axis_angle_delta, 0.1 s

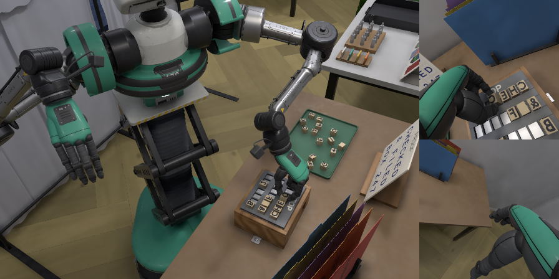R 352 -302 365, 0 0 -100, 100 0 0, 96, tips 15 -12 123, 21 106 124, 4 106 125, -13 107 122, -28 104 102. L 506 140 109, -1 -19 -98, -87 -48 10, 7, tips 15 -31 124, 16 -61 125, 7 -45 63, -10 -42 56, -22 -42 51. Base. Camera 983 -316 954, -64 31 -70, 48 88 -5

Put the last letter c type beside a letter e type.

right position: 0.0 0.0 0.0; thumb: 0.0 0.0 0.0; index: 0.0 0.0 0.0; middle: 0.0 0.0 0.0; ring: 0.0 0.0 0.0
left position: 0.1 0.2 -0.2; rotation: 0.99 -0.16 0.00 1.4; gripper: 0.0; thumb: 0.1 -1.3 -0.4; index: 0.1 1.2 -0.4; middle: 0.0 0.0 0.0; ring: 0.0 0.0 0.0; little: 0.1 0.1 0.0
